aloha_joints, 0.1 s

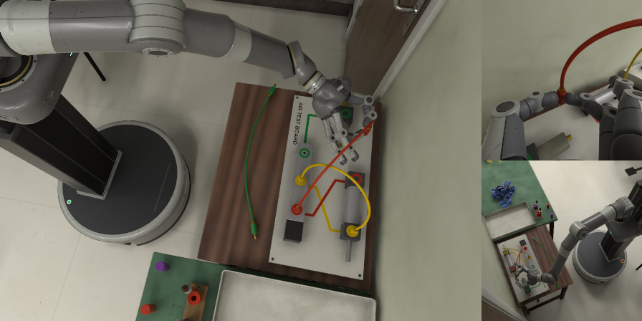R joints -8 80 23 62 70 -71 63, 923 118 142, 85 -43 -30, -45 -89 1, 9, tips 0 -18 158, 30 94 176, 0 14 160, -30 94 176. Torso joints 871. Camera 714 -340 1008, -11 33 -94, 97 23 -3
[-0.140, 1.399, 0.408, 1.087, 1.223, -1.239, 1.096, 0.06, 0.000, -0.018, 0.158, 0.030, 0.094, 0.176, 0.000, 0.014, 0.160, -0.030, 0.094, 0.176, 0.871]

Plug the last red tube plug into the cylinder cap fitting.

[-0.056, 1.364, 0.374, 1.200, 1.082, -1.201, 1.199, 0.00, 0.000, 0.000, 0.146, 0.030, 0.094, 0.176, 0.000, -0.014, 0.141, -0.030, 0.095, 0.176, 0.874]
